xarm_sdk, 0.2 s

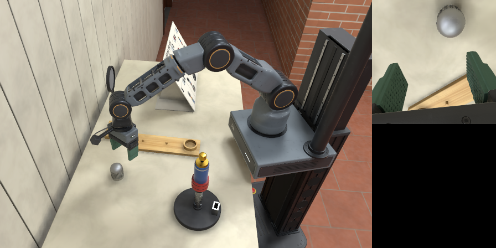R 623 47 960, 3 10 -99, 63 -78 -6, 75. Base. Camera 596 815 1753, -18 -73 -66, -98 21 4
arm.set_servo_cartesian([622.6, 47.2, 959.6, -176.7, -4.7, 38.6])
arm.set_gripper_position(674)
base.move(0.0, 0.0, 0.0)

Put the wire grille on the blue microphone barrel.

arm.set_servo_cartesian([641.8, 37.9, 923.6, -179.0, -1.2, 34.2])
base.move(0.1, 0.0, 0.0)
